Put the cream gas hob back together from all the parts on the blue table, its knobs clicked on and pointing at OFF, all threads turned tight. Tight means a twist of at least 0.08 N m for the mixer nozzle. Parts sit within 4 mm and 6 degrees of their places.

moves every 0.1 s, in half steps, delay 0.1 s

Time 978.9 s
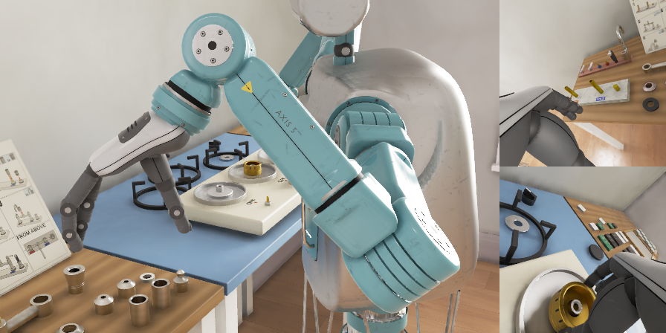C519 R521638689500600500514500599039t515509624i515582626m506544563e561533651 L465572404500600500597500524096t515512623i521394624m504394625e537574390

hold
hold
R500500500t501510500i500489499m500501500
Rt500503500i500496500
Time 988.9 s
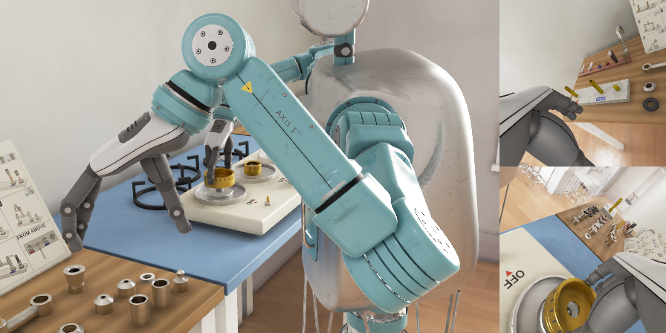C519 R479631613499600500454499411050t514503625i515590626m506545563e552567661 L465572404500600500597500524096t515512623i521394624m504394625e537574390

R500522500
R500520500
R500516500
R500514500
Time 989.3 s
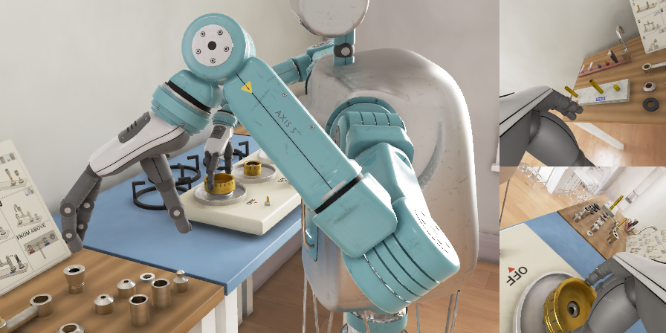C519 R479635613500600499453500412050t514503624i515590626m506545563e551567661 L465572404500600500597500524096t515512623i521394624m504394625e537574390

R500512500
R500510500
hold
hold
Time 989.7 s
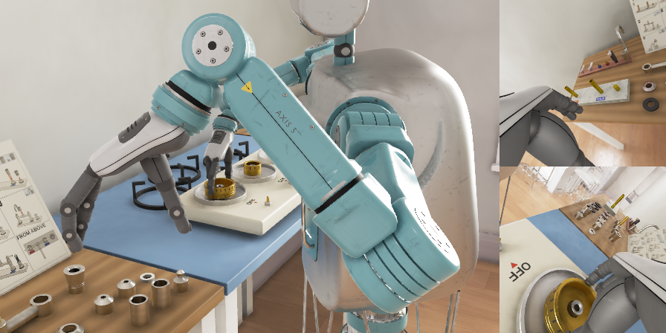C519 R479638613500600499453500412050t515503624i515590626m506545563e550568661 L465572404500600500597500524096t515512623i521394624m504394625e537574390

hold
R501502498t500506500i500494500
R501500498t499500500i500499500
Rt500499500i500501500
Rt500499500i500502500
Rt500498500i500502500
Rt500498500i500503500
Rt501495500i500505500m500499504
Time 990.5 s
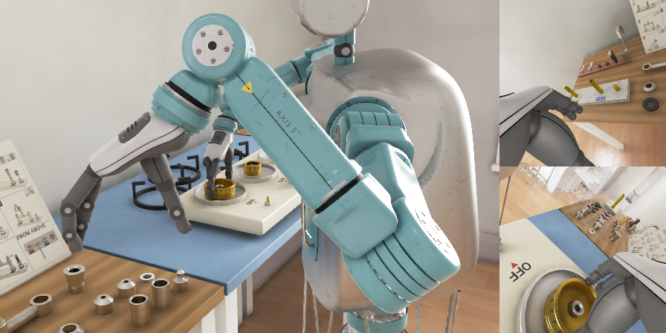C519 R479638612500600499453500412054t514500624i515593626m506545563e550568661 L465572404500600500597500524096t515512623i521394624m504394625e537574390

Rm500499506
Rm500500506
Ri500501500m500500506
Rm500500505
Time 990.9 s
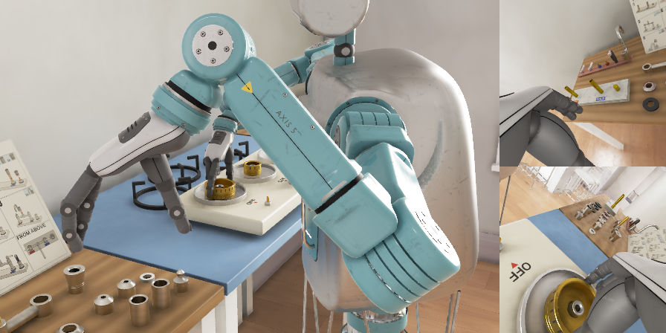C519 R479638612500600499453500412061t515495624i515598625m506544570e550568661 L465572404500600500597500524096t515512623i521394624m504394625e537574390

R500498500m500499504
R500494500
R500490500
R499484502
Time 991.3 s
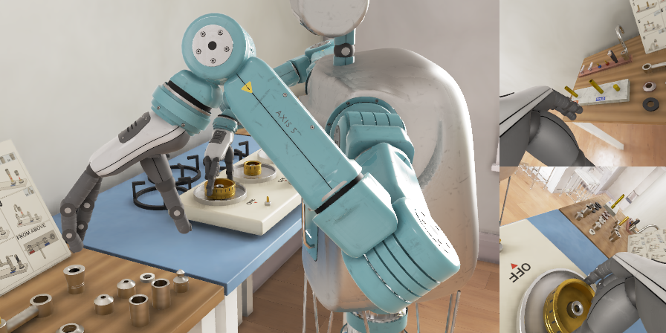C519 R479637612500600500453500412061t515495624i515598625m506543574e550568661 L465572404500600500597500524096t515512623i521394624m504394625e537574390

R500476500
R489472501501506498500
R466468502500514500500
R441472504500524500500
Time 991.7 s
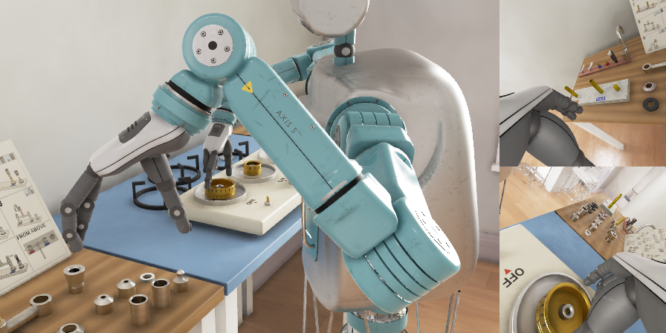C519 R477632613501600500450500413061t515495624i515598625m506543574e551567661 L465572404500600500597500524096t515512623i521394624m504394625e537574390

R421480505500534500500
R403492505500542500500
R388506506500548500500
R380514507502552501500
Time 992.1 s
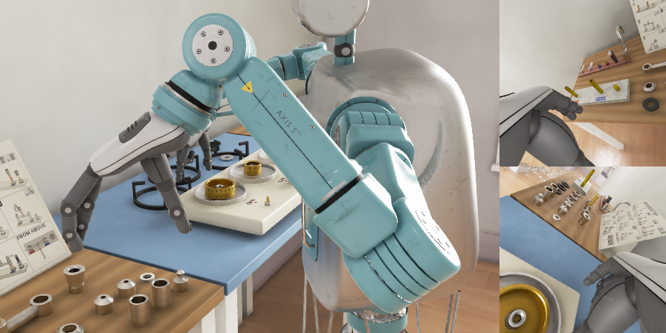C519 R459629614501600500430500429061t515495624i515598625m506543574e541568661 L465572404500600500597500524096t515512623i521394624m504394625e537574390

R377518507502554501500
R377518507500554503500e405510475
R377520507500554503500e401508467
R376522508502554501500e401510459
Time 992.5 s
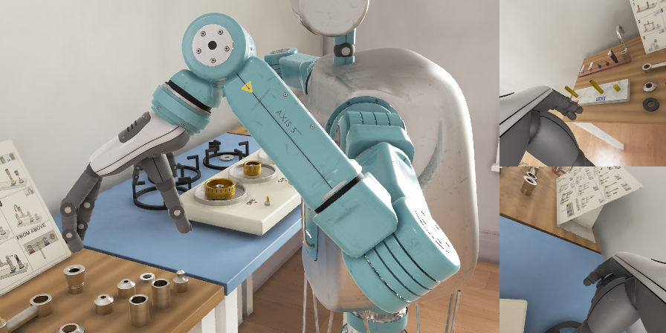C519 R431633615501600499406500465061t515495624i515598625m506543574e516571656 L465572404500600500597500524096t515512623i521394624m504394625e537574390

R379526508502554501500e399516449
R379530508502552501500
R380534510502552501500
R389534509502550501500
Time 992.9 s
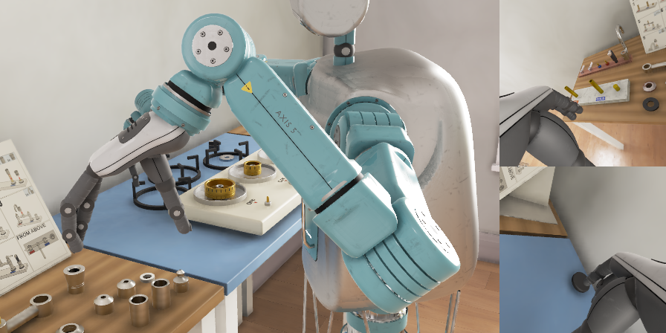C519 R408638617501600499400501497061t515495624i515598625m506543574e501574647 L465572404500600500597500524096t515512623i521394624m504394625e537574390

R403532505503544503500
R421526505503534503500
R441520504502526501500
R464516505502516501500
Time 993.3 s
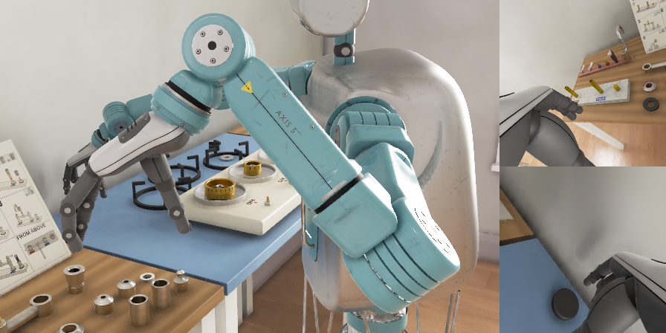C519 R389644618500600499404501526061t515495624i515598625m506543574e484579630 L465572404500600500597500524096t515512623i521394624m504394625e537574390

R485508502
R496502502503502500500
hold
hold
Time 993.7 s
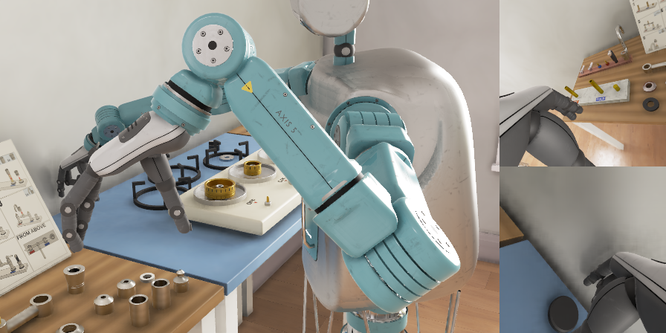C519 R386645618500600500405500531061t515495624i515598625m506543574e479581623 L465572404500600500597500524096t515512623i521394624m504394625e537574390

R500504500t500504500i500498500
R500508500502498501500t500509500i500492500
R500512500t500513500i500489500
R500512500t500511500i500489500
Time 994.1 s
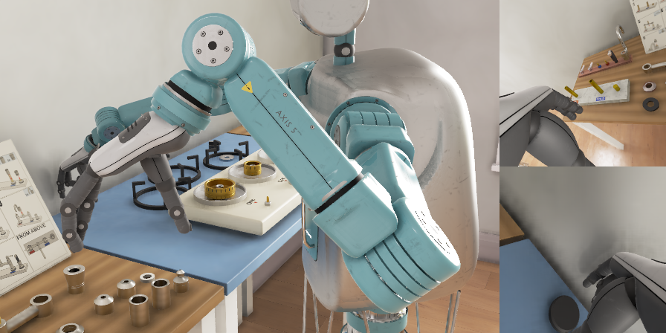C519 R386647618500600500405500531048t515504624i515590626m506543574e479582623 L465572404500600500597500524096t515512623i521394624m504394625e537574390

R500514500t500505500i500496500
R500518500t500503500i500496500
R500524500t500503500
R500524500t500501500i500499500
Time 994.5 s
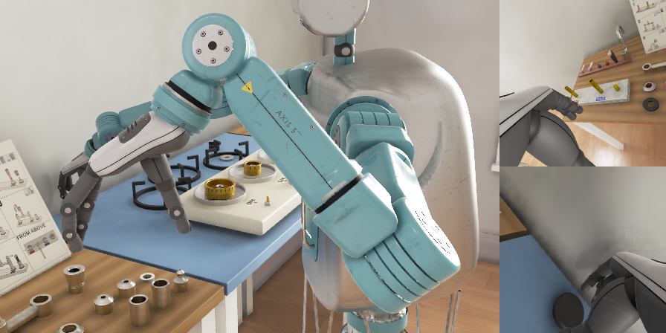C519 R386650618500600500405500531039t515509624i515585626m506543574e479583622 L465572404500600500597500524096t515512623i521394624m504394625e537574390

R500520500t500502500i500498500
R501516498t500507500i501493500m500500498
R500510500t500502500i500498500m500500501
Rt500498500i500502500m500500501
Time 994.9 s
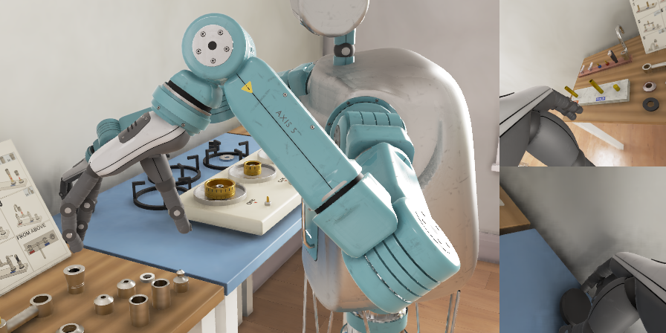C519 R386654618500600500405500531033t515514624i515580626m506543573e479586620 L465572404500600500597500524096t515512623i521394624m504394625e537574390

hold
Ri500504500
hold
Rt500505500i500496500
hold
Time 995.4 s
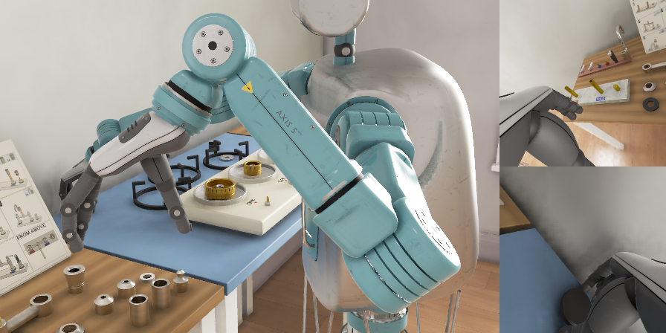C519 R386654618500600500405500531037t515512624i515583626m506543574e479586620 L465572404500600500597500524096t515512623i521394624m504394625e537574390

Rt500505500
Rt500504500i500495500
Rt500504500i500495500
Rt500499500i500495500
Rt500502500i500497500
Rt500507499i501492499m500500498
Rt501513498i502488498m500500497
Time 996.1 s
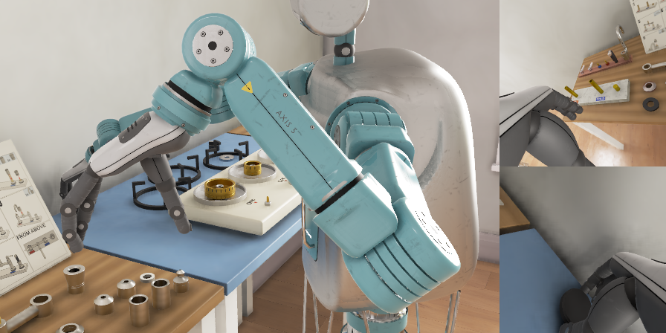C519 R386654618500600500405499531029t515516624i515577626m506543573e479586620 L465572404500600500597500524096t515512623i521394624m504394625e537574390

Rt501513498i502487498m500500497
R501500498t501514498i502486498m500500497
R501496498m500500497
R500490500m500500497e499488504
R500482500m500500497
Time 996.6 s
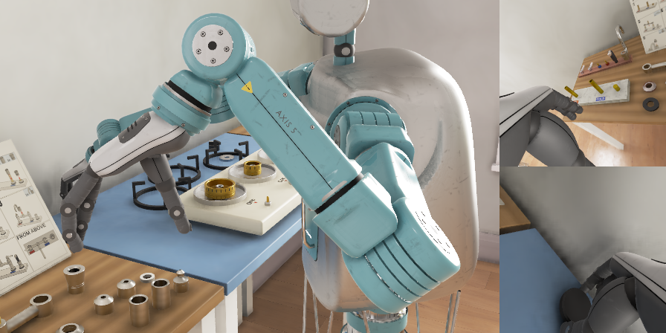C519 R386654618500600501405500530028t515517624i516576626m506543570e479586620 L465572404500600500597500524096t515512623i521394624m504394625e537574390

R510476504499498502500
R529472509500494500500t501514498m500500497
R551466518500490500500
R569456521498486499500m500500497
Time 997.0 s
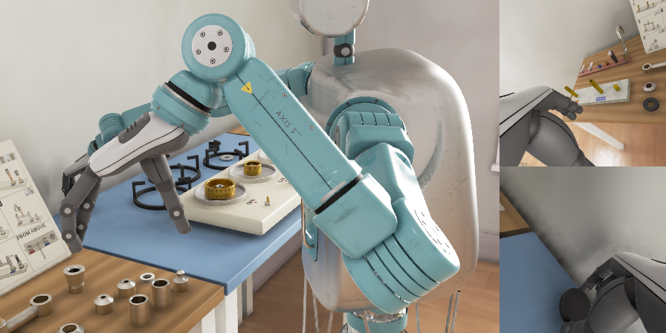C519 R389649619499600500404499529028t515517624i516576626m506543566e481582626 L465572404500600500597500524096t515512623i521394624m504394625e537574390

R587446525498484499500
R598440527500480500500e590460589
R607446530500478500500m500501499e598462580
R611458531498478499500
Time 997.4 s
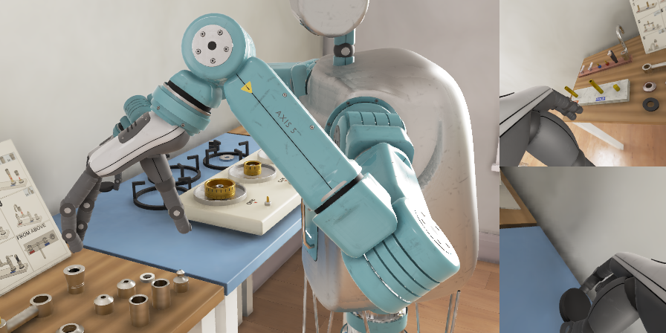C519 R406639624499600501402499518028t515517624i516576626m506543564e497575645 L465572404500600500597500524096t515512623i521394624m504394625e537574390

R614474533498478499500
R619484534498476499500
R623488536500474497500
R624488537500474497500
